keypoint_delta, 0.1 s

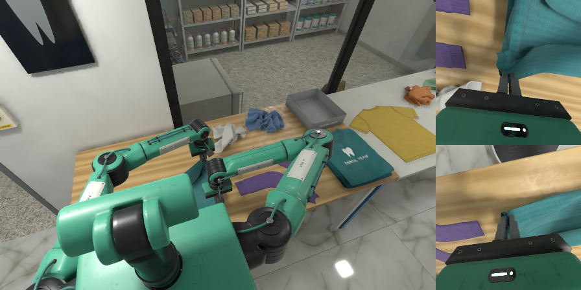R -21 873 476, 0 100 -1, -95 0 -32, 6. L -91 875 690, 1 100 -1, -95 1 -32, 4. Base. Camera 990, -2 74 67, 100 2 0

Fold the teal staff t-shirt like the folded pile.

R500474501494499497506500501 L500473500504500501495501498 B500500500
